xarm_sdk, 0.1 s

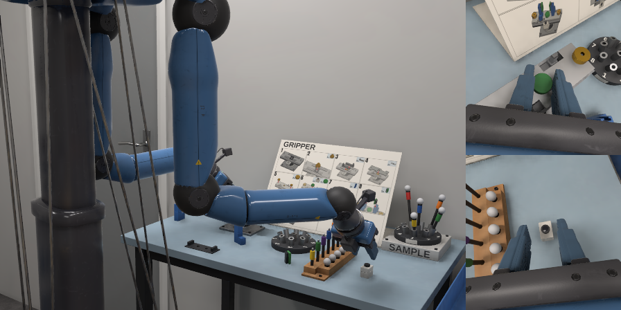R 498 -344 75, 70 14 -70, 19 -98 0, 38. L 526 139 104, 68 -39 -63, -50 -87 -1, 26. Base. Camera -595 -1072 549, 65 73 -18, 75 -66 1
right.set_servo_cartesian([498.2, -343.7, 74.8, 179.9, -45.4, 11.1])
right.set_gripper_position(344)
left.set_servo_cartesian([526.0, 139.2, 104.4, -179.4, -51.2, -30.4])
left.set_gripper_position(239)
base.move(0.0, 0.0, 0.0)

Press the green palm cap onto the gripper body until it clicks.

right.set_servo_cartesian([500.2, -343.7, 73.9, 180.0, -45.3, 11.1])
left.set_servo_cartesian([525.4, 137.9, 99.3, -179.7, -50.2, -30.3])
left.set_gripper_position(146)
